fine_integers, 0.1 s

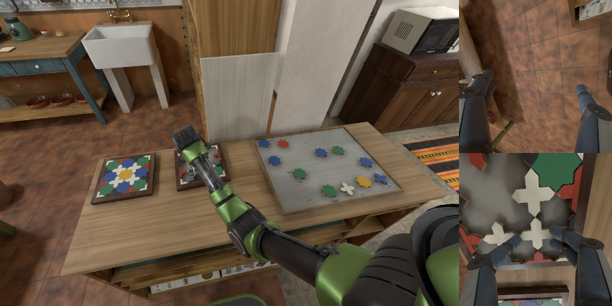R 660 27 841, -2 -1 -100, -100 -4 2, 44, tips 0 -31 145, 12 30 147, -12 30 146. L 166 492 650, 13 42 -90, -27 -85 -44, 126, tips 0 75 145, 12 -74 147, -12 -74 146. Base. Head -12 47. Camera 111 -15 1499, 66 -14 -73, -21 -98 0
65957,2678,84141,22554,-21616,-143,4426,0,-3138,14542,1151,3026,14679,-1152,2969,14616,16577,49203,64983,-26567,4144,-963,12610,0,7503,14508,1151,-7412,14679,-1152,-7378,14648,0,0,0,-2096,8216

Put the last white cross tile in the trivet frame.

66028,2651,84558,22554,-21616,-144,4619,0,-3238,14542,1151,3126,14679,-1152,3169,14616,16583,49200,64985,-26561,4144,-961,12610,0,7522,14500,1151,-7390,14611,-1152,-7390,14617,-2,4,3,-2092,8215
